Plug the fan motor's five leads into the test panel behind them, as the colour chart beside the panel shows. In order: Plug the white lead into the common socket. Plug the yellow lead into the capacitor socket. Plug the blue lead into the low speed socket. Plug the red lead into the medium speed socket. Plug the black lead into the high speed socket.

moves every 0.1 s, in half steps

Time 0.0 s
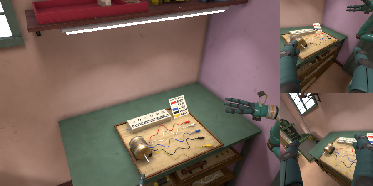C534 R596643433406506535535534587126t500425646i512574647m488574647e674707434 L517679362542516589591486460126t500575645i512426647m488426647e502731268

hold
B502502500
B507506500
B514511499
B522517499
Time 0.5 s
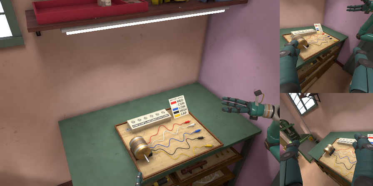C534 R592643435406506535535534587126t500425646i512574647m488574647e671707436 L513679365542516589591486460126t500575645i512426647m488426647e498731270

B529523499
B534527499
B538530498
B541533498
B544535498
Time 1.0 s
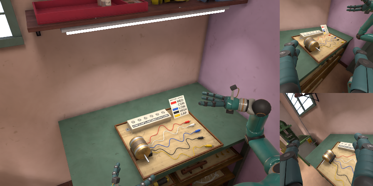C534 R569643446407506535535534587126t500425646i512574647m488574647e650707446 L490679376542516589590486460126t500575645i512426647m488426647e476731281

B544535498
B544535498
B543534498
B540532498
B535528499
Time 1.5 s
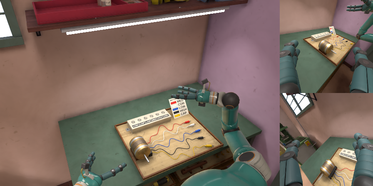C534 R544643458407507536536534587126t500425646i512574647m488574647e623707458 L465680389543516589590485459126t500575645i512426647m488426647e448731295

B531524499
B525520499
B518515499
B511509499
B505504500
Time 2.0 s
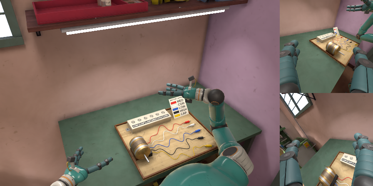C534 R530643465407506536536534587126t500425646i512574647m488574647e609707465 L451680396544516588590485458126t500575645i512426647m488426647e434731302

hold
hold
hold
hold
hold
R500496500 L500496500
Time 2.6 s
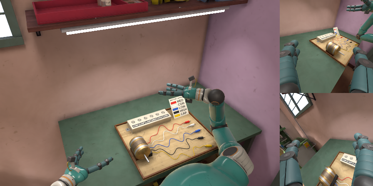C534 R531643465407506536536534587126t500425646i512574647m488574647e609707465 L451679396543516589590486459126t500575645i512426647m488426647e434731302

R501488498e509486499 L500488500e499494506
R501476498e515472496 L501476498e501484509
R501464498e516462494 L501464498502500501500e502474510
R501456498502500501500e513454495 L500456500e499464508
R501446498e510444498 L500448500e491454511
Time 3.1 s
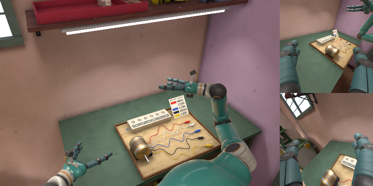C534 R531633465407505536536534587126t500425646i512574647m488574647e612699464 L451670396543516589590486458126t500575645i512426647m488426647e433725304

R500448500e508446497 L500448500e492456509
R500454500e509452495 L500454500e498458506
R501458498e508458492 L501458498e501462503
R503456499e508458492 L501458498e503462503
R501456498e508456491 L500456500502500501500e503460503
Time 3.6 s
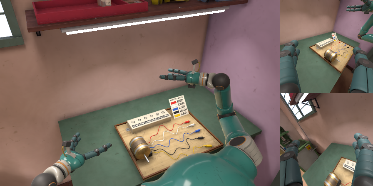C534 R531621464407505536536534587126t500425646i512574647m488574647e614685463 L451658396543516589590486458126t500575645i512426647m488426647e432713306

R501456498e508456491 L500456500e503458503
R501456498502500501500e507458488 L501456498e504458502
R501456498e508458486 L501456498e504458502
R501454498e508456486 L500456500e504456502
R500458500e509458484 L498460499e507460499
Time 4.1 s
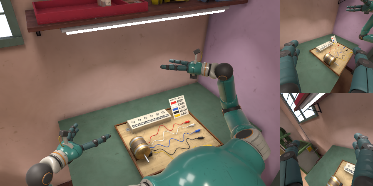C534 R531607464407505536536533587126t500425646i512574647m488574647e616673460 L451644395544515589590487458126t500575645i512426647m488426647e433702307

R500460500e510460481 L499460497e510460498
R500460500e509462478 L500458500e508458497
R500462500e508462475 L500460500e509456495
R500472504498500499500e513468471 L499468502e514460493
R498486506e513480464 L498482504498500499500e519468491
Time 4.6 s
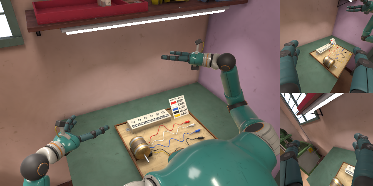C534 R531598464407505536536533587126t500425646i512574647m488574647e619662453 L451634396544515589590487458126t500575645i512426647m488426647e435690306

R497500507496500498500e508492475 L498496504e513482490
R497508507 L498506504496498498500
R498508506
L500494500
hold
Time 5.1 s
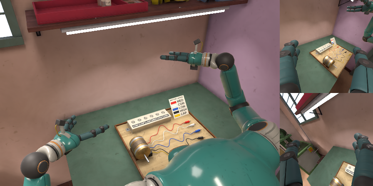C534 R530599466407506536536535587126t500425646i512574647m488574647e620662450 L451635396543517589590485459126t500575645i512426647m488426647e437688304

hold
E491505
E468520
E437538
E413553
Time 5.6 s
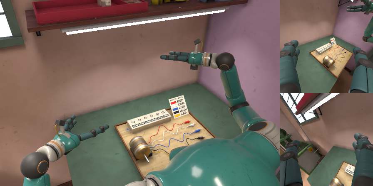C534 R531599465407506536536535587126t500425646i512574647m488574647e620662450 L451635396543516589590485459126t500575645i512426647m488426647e437688305

E409555
E427544
hold
hold
hold
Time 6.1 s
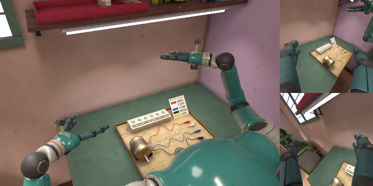C534 R531599465407506536536535587126t500425646i512574647m488574647e620662450 L451635396543516589590485459126t500575645i512426647m488426647e437688305

hold
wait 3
R498498500t500507500i500493500m500493500
Rt500512500i500488500m500488500
Ri500489500m500489500
R500500500t500509499i500490499m500490499
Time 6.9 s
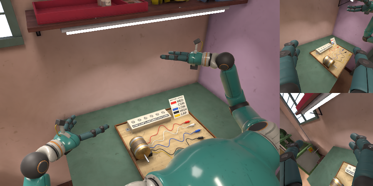C534 R530599465407506536536534587111t500435646i512563647m488563647e620662450 L451635396543516589590485459126t500575645i512426647m488426647e437688305

Rt500507500i500489500m500489500
Rt500506500i500489500m500489500
Rt500506500i500488500m500488500
Rt500507500i500489500m500489500
Rt500507500i500489500m500489500
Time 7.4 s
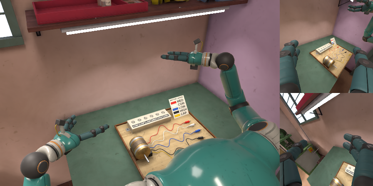C534 R530599465407506536536535587086t500445646i512548647m488548647e620662450 L451635396543516589590485459126t500575645i512426647m488426647e437688305

Rt500508500i500488500m500488500
Rt500508500i500488500m500488500
R496504500500500498500t500509500i500488500m500488500
R488514503500500494500t500509500i500488500m500488500
R480526507499500488500t500509500i500488500m500488500
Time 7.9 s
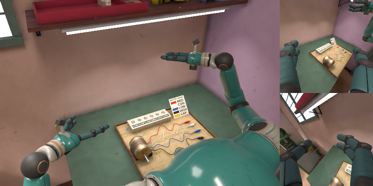C534 R529600466407508536537534587058t500457646i512531647m488531647e619661450 L451635396543516589590485459126t500575645i512426647m488426647e437688305

R473538512499498482500t500511500i500487500m500487500
R465552514499496478500t500512500i500488500m500488500
R459566515498496474500t500512500i500494500m500494500
R455580515498496468500t500513500i500495500m500495500
R455594517500496462500t500513500
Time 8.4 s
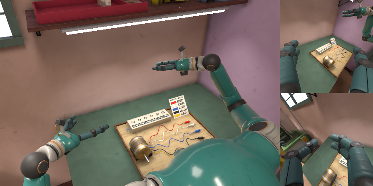C534 R519617469410529533541526587028t500473646i512518647m488518647e616660451 L451635396543516589590485459126t500575645i512426647m488426647e437688305

R457608517499494456500t500504499i500495499m500495499e484484507
R461620517499494452500t500501500i500499500m500499500e486482507
R471630518501492448500t500503500e482484507
R483638517502492446500t500504500e482486505
R495646516502492442500i500501500m500501500e482486505
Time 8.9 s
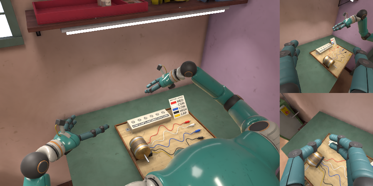C534 R510652474431567529543505590017t500481646i512515647m488515647e612656453 L451635396543516589590485459126t500575645i512426647m488426647e437688304

R511644517502490440500e482484505
R529644520502490438500e482486505
R546638523504490438500e482486505
R562632524502490438500e484484505
R576620527502492438500e484484505
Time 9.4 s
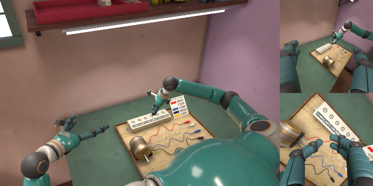C534 R519688480472592527532483593016t500482646i512516647m488516647e607652454 L451635396543516589590485459126t500575645i512426647m488426647e437688304

R588604530502492438500e486486505
R596588532502492440500e486486503
R600572534502494444500e488486503
R600554534502496446500e488486503
R600544532501498450500e490490503
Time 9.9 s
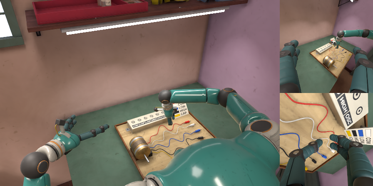C534 R546713489524593529512468594016t500482646i512516647m488516647e604649455 L451635396543516589590485459126t500575645i512426647m488426647e437688305

R592526532501498454500e492488503
R588516530501498458500e492490501
R576508525502500464500e494492500
R564500522502500470500e496492500
R553500517500500476500e496496500
